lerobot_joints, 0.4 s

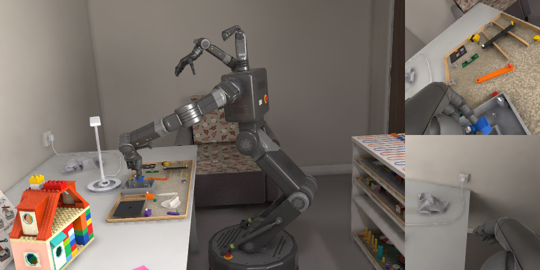R joints 105 61 -63 102 -82 83 -133, 461 -225 478, -5 41 -91, 99 12 0, 96, tips 15 -12 123, 21 106 124, 4 106 125, -13 107 122, -28 104 102. L joints 47 82 -66 70 133 -67 -94, 370 521 78, -2 -4 -100, -42 91 -2, 2, tips 16 -36 124, 17 -61 125, 6 -45 62, -10 -43 56, -22 -42 51. Torso joints 285. Base. Camera -648 1992 696, 41 -88 -24, -91 -40 -7
{"right_j1.pos": 105.1, "right_j2.pos": 61.1, "right_j3.pos": -63.0, "right_j4.pos": 102.3, "right_j5.pos": -81.9, "right_j6.pos": 82.6, "right_j7.pos": -132.7, "right_grip.pos": 100, "right_thumb_x.pos": 15.0, "right_thumb_y.pos": -12.0, "right_thumb_z.pos": 123.1, "right_index_x.pos": 21.1, "right_index_y.pos": 105.6, "right_index_z.pos": 124.2, "right_middle_x.pos": 4.0, "right_middle_y.pos": 106.3, "right_middle_z.pos": 125.3, "right_ring_x.pos": -12.5, "right_ring_y.pos": 106.7, "right_ring_z.pos": 121.6, "right_little_x.pos": -28.1, "right_little_y.pos": 104.4, "right_little_z.pos": 102.2, "left_j1.pos": 46.7, "left_j2.pos": 81.8, "left_j3.pos": -65.6, "left_j4.pos": 70.3, "left_j5.pos": 133.0, "left_j6.pos": -67.3, "left_j7.pos": -93.8, "left_grip.pos": 2, "left_thumb_x.pos": 16.0, "left_thumb_y.pos": -36.1, "left_thumb_z.pos": 124.2, "left_index_x.pos": 16.7, "left_index_y.pos": -60.8, "left_index_z.pos": 124.8, "left_middle_x.pos": 6.3, "left_middle_y.pos": -44.8, "left_middle_z.pos": 62.5, "left_ring_x.pos": -10.0, "left_ring_y.pos": -43.4, "left_ring_z.pos": 55.6, "left_little_x.pos": -21.9, "left_little_y.pos": -41.9, "left_little_z.pos": 51.0, "t1.pos": 285.5, "forward.pos": 0.0, "left.pos": 0.0, "turn_left.pos": 0.0}

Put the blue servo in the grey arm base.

{"right_j1.pos": 105.1, "right_j2.pos": 61.1, "right_j3.pos": -63.0, "right_j4.pos": 102.3, "right_j5.pos": -81.8, "right_j6.pos": 82.6, "right_j7.pos": -132.7, "right_grip.pos": 100, "right_thumb_x.pos": 14.9, "right_thumb_y.pos": -12.0, "right_thumb_z.pos": 123.1, "right_index_x.pos": 21.1, "right_index_y.pos": 105.6, "right_index_z.pos": 124.3, "right_middle_x.pos": 3.9, "right_middle_y.pos": 106.3, "right_middle_z.pos": 125.3, "right_ring_x.pos": -12.6, "right_ring_y.pos": 106.7, "right_ring_z.pos": 121.6, "right_little_x.pos": -28.2, "right_little_y.pos": 104.3, "right_little_z.pos": 102.2, "left_j1.pos": 45.9, "left_j2.pos": 80.8, "left_j3.pos": -65.7, "left_j4.pos": 68.9, "left_j5.pos": 133.6, "left_j6.pos": -67.3, "left_j7.pos": -95.7, "left_grip.pos": 0, "left_thumb_x.pos": 20.2, "left_thumb_y.pos": -63.3, "left_thumb_z.pos": 112.0, "left_index_x.pos": 20.3, "left_index_y.pos": -35.3, "left_index_z.pos": 113.2, "left_middle_x.pos": 6.3, "left_middle_y.pos": -44.9, "left_middle_z.pos": 62.4, "left_ring_x.pos": -10.3, "left_ring_y.pos": -42.8, "left_ring_z.pos": 55.7, "left_little_x.pos": -21.5, "left_little_y.pos": -41.9, "left_little_z.pos": 51.1, "t1.pos": 285.5, "forward.pos": 0.0, "left.pos": 0.0, "turn_left.pos": 0.0}
